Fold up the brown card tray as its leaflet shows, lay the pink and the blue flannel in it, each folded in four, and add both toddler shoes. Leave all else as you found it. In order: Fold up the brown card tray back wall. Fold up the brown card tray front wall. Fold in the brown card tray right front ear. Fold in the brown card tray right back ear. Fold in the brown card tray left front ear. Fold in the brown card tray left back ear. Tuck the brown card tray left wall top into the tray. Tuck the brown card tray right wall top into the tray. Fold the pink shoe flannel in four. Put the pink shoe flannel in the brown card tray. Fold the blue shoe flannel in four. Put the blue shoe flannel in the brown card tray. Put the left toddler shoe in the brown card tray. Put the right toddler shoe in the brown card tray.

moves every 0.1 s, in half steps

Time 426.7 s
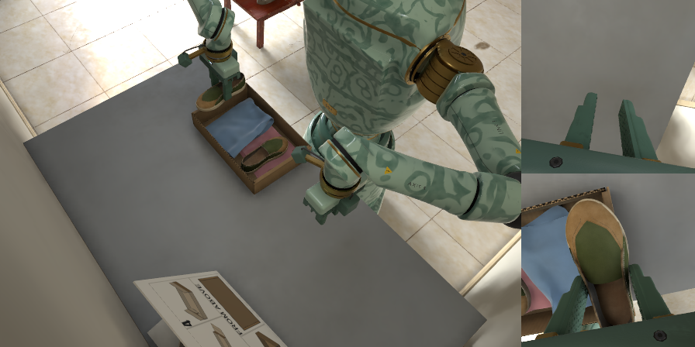C558 R480708440499600501438499578045e451640506 L538692344501600500580499561025e609645329

R546510457
R541516463
R531522473
R519522482
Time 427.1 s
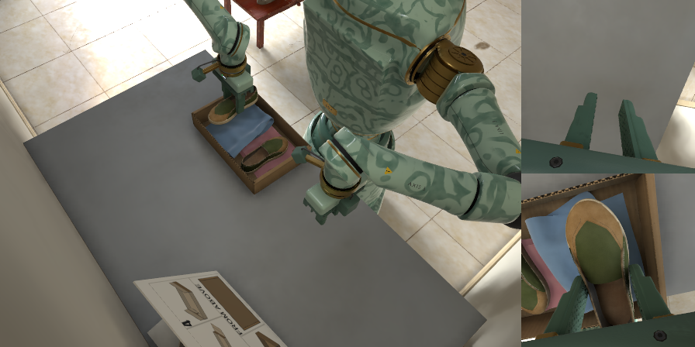C558 R488712432500600500438499578045e452642494 L538692344501600500580499561025e609645329

R509514492
hold
hold
hold
R502504501
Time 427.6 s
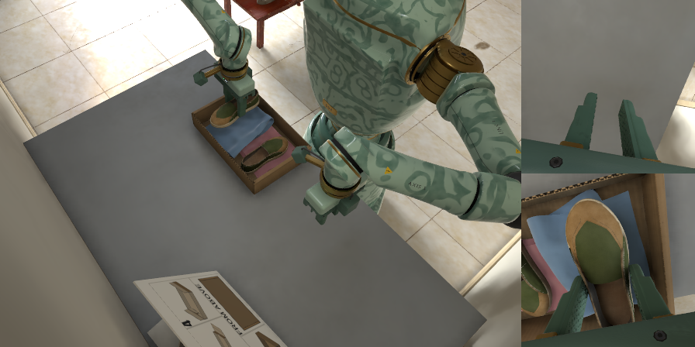C558 R488714432500600500438500578045e452643492 L538692344501600500580499561025e609645329

R502512501
R500520500
R500524500
R500526500
